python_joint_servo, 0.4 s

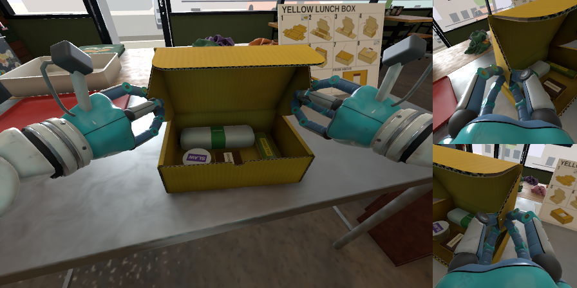R joints -11 13 -18 125 -153 26 -70, 437 -153 151, 88 47 -10, 33 -74 -58, 3, tips 0 -10 123, 12 0 122, 0 7 122, -11 0 125. L joints -19 -7 -18 127 -154 34 -94, 415 106 148, 89 -44 -14, -31 -79 53, 2, tips 0 8 123, 12 0 124, 0 -7 123, -10 0 124. Torso joints 490. Base. Head 0 42. Camera 159 0 290, 74 0 -67, 0 -100 0
right.servo_j([-0.189, 0.234, -0.311, 2.178, -2.676, 0.460, -1.221])
right.gripper.move(0.003)
right.move_thumb(0.000, -0.010, 0.123)
right.move_index(0.012, 0.000, 0.122)
right.move_middle(0.000, 0.007, 0.122)
right.move_ring(-0.011, 0.000, 0.125)
left.servo_j([-0.334, -0.122, -0.318, 2.209, -2.679, 0.601, -1.642])
left.gripper.move(0.002)
left.move_thumb(0.000, 0.008, 0.123)
left.move_index(0.012, 0.000, 0.124)
left.move_middle(0.000, -0.007, 0.123)
left.move_ring(-0.010, 0.000, 0.124)
torso.move(0.490)
base.move(0.000, 0.000, 0.000)
head.move(0.002, 0.734)

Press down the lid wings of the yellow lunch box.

right.servo_j([-0.158, 0.249, -0.320, 2.180, -2.647, 0.488, -1.242])
right.gripper.move(0.000)
right.move_thumb(0.000, 0.006, 0.113)
right.move_index(-0.011, 0.000, 0.109)
right.move_middle(0.000, -0.014, 0.108)
right.move_ring(0.014, 0.000, 0.107)
left.servo_j([-0.296, -0.112, -0.317, 2.208, -2.673, 0.650, -1.641])
left.gripper.move(0.000)
left.move_thumb(0.000, -0.007, 0.114)
left.move_index(-0.014, 0.000, 0.108)
left.move_middle(0.001, 0.014, 0.108)
left.move_ring(0.012, 0.000, 0.109)
